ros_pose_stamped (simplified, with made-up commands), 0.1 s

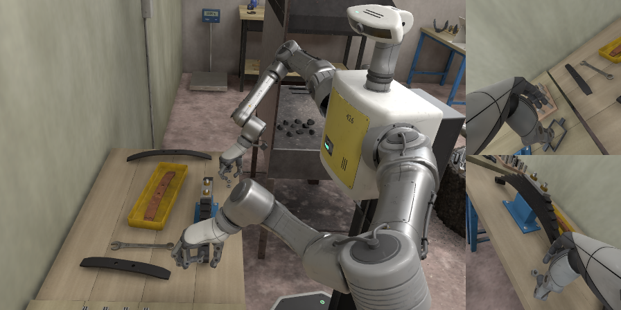R 339 -415 44, 0 0 -100, 96 29 0, 14, tips 16 29 122, 18 72 123, 7 47 80, -11 43 71. L 542 194 234, 0 0 -100, -98 18 0, 50, tips 13 -17 134, 26 -84 135, 7 -84 135, -11 -44 72. Base. Camera 624 850 939, -19 -83 -52, -98 19 5
right_pose: {position: {x: 0.3387, y: -0.4152, z: 0.0443}, orientation: {x: -0.596, y: -0.803, z: -0.001, w: 0.003}}
right_gripper: {position: 0.0144}
right_thumb: {thumb_x: 0.0161, thumb_y: 0.0290, thumb_z: 0.1224}
right_index: {index_x: 0.0176, index_y: 0.0725, index_z: 0.1235}
right_middle: {middle_x: 0.0069, middle_y: 0.0467, middle_z: 0.0798}
right_ring: {ring_x: -0.0109, ring_y: 0.0434, ring_z: 0.0711}
left_pose: {position: {x: 0.5418, y: 0.1942, z: 0.2338}, orientation: {x: -0.641, y: 0.768, z: 0.000, w: 0.000}}
left_gripper: {position: 0.0505}
left_thumb: {thumb_x: 0.0131, thumb_y: -0.0173, thumb_z: 0.1337}
left_index: {index_x: 0.0260, index_y: -0.0838, index_z: 0.1354}
left_middle: {middle_x: 0.0074, middle_y: -0.0841, middle_z: 0.1354}
left_ring: {ring_x: -0.0108, ring_y: -0.0438, ring_z: 0.0716}
base: {forward: 0.0000, left: 0.0000, turn_left: 0.000}

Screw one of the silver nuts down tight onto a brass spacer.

right_pose: {position: {x: 0.3423, y: -0.4145, z: 0.0263}, orientation: {x: -0.627, y: -0.779, z: 0.001, w: -0.001}}
right_gripper: {position: 0.0142}
right_thumb: {thumb_x: 0.0158, thumb_y: 0.0284, thumb_z: 0.1224}
right_index: {index_x: 0.0176, index_y: 0.0723, index_z: 0.1235}
right_middle: {middle_x: 0.0069, middle_y: 0.0467, middle_z: 0.0796}
right_ring: {ring_x: -0.0109, ring_y: 0.0434, ring_z: 0.0708}
left_pose: {position: {x: 0.5417, y: 0.1939, z: 0.2334}, orientation: {x: -0.641, y: 0.768, z: 0.000, w: 0.000}}
left_thumb: {thumb_x: 0.0125, thumb_y: -0.0166, thumb_z: 0.1338}
left_index: {index_x: 0.0262, index_y: -0.0844, index_z: 0.1354}
left_middle: {middle_x: 0.0072, middle_y: -0.0848, middle_z: 0.1354}
left_ring: {ring_x: -0.0108, ring_y: -0.0438, ring_z: 0.0715}
base: {forward: 0.0000, left: -0.0001, turn_left: 0.000}
